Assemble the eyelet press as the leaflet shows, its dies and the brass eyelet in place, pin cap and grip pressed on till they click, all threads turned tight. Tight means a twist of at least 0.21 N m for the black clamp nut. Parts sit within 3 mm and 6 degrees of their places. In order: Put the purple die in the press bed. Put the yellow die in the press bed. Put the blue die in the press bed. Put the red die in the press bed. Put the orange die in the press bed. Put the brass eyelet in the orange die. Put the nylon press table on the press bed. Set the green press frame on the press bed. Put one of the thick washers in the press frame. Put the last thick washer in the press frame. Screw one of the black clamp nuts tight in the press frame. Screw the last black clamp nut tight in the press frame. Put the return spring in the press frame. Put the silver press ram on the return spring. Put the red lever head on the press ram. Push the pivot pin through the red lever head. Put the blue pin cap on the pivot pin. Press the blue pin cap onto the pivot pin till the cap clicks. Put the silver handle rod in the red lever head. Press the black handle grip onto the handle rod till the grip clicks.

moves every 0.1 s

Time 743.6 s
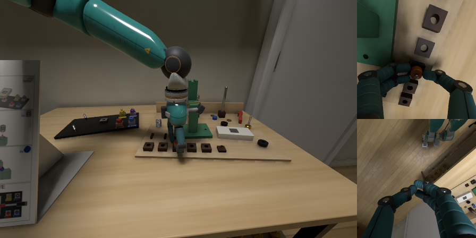C526 R589480228501600501420500560000t500493645i512503646m488503646e614441160 L499558323501600500523500403020t500519629i512482631m488482630e432465327 E537526

Lt500498500i500505500m500505500
Lt500497500i500505500m500505500
Lt500501500i500500499m500505500
Lt500500499i500501499m500500499
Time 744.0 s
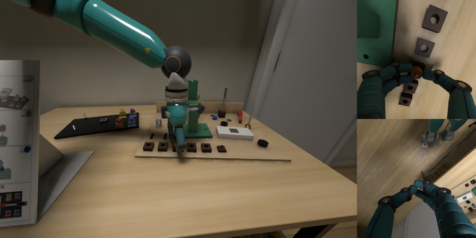C526 R589480228501600501420500560000t500493645i512503646m488503646e614441160 L499558323501600500523500403015t500518630i512485631m488487631e432465327 E537526

L500501500t500497498i500503498m500501499
Lt500495497i500504498m500501498
Lt500496498m500502499
Lt500496499i500505499m500503499
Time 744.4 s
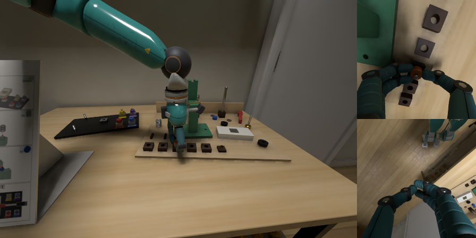C526 R589480228501600501420500560000t500493645i512503646m488503646e614441160 L499558323501600500523500403014t500517628i512486630m488487630e432465327 E537526

hold
hold
L500493501
L499484501
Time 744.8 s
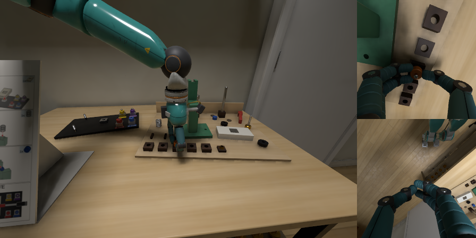C526 R589480228501600501420500560000t500493645i512503646m488503646e614441160 L499557323501600500523500403014t500517629i512486631m488487630e432465327 E537526

L497472502
L492466505500499500500
L477475513500497500500
L460490521499495501500
